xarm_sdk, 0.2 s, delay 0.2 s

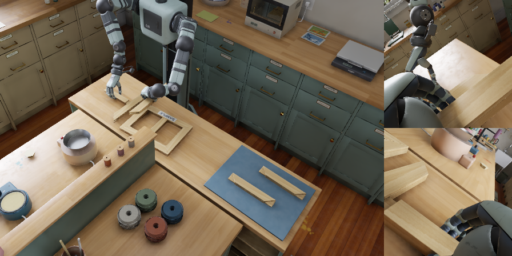R 525 91 15, 6 32 -95, 100 3 8, 28, tips 12 18 104, 17 59 105, 4 59 105, -10 60 102. L 469 304 91, -30 -9 -95, -3 100 -8, 33, tips 13 -14 104, 17 -60 105, 3 -60 105, -11 -59 102. Base. Camera 1421 1247 1303, -56 -39 -73, -62 78 6
right.set_servo_cartesian([525.3, 91.1, 14.8, 175.4, -18.4, 93.5])
right.set_gripper_position(294)
right.move_thumb(12.3, 18.2, 104.2)
right.move_index(17.3, 58.6, 105.4)
right.move_middle(3.8, 58.8, 105.0)
right.move_ring(-10.2, 59.6, 101.7)
left.set_servo_cartesian([469.0, 303.7, 91.3, -175.0, -17.7, -179.5])
left.set_gripper_position(352)
left.move_thumb(12.9, -14.0, 104.5)
left.move_index(17.2, -59.9, 105.4)
left.move_middle(3.5, -60.0, 105.1)
left.move_ring(-10.7, -59.5, 102.3)
base.move(0.0, 0.0, 0.0)

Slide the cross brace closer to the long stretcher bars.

right.set_servo_cartesian([525.1, 108.0, 14.0, 175.4, -18.5, 93.5])
right.set_gripper_position(137)
right.move_thumb(13.3, 30.2, 102.2)
right.move_index(17.3, 51.6, 103.4)
right.move_middle(4.0, 55.7, 104.1)
right.move_ring(-10.2, 59.4, 101.8)
left.set_servo_cartesian([469.1, 303.7, 91.5, -175.0, -17.7, -179.5])
left.set_gripper_position(199)
left.move_thumb(12.9, -22.1, 103.5)
left.move_index(17.2, -55.2, 104.6)
left.move_middle(3.6, -59.0, 105.2)
left.move_ring(-10.6, -57.9, 102.0)
base.move(0.0, 0.2, 0.0)
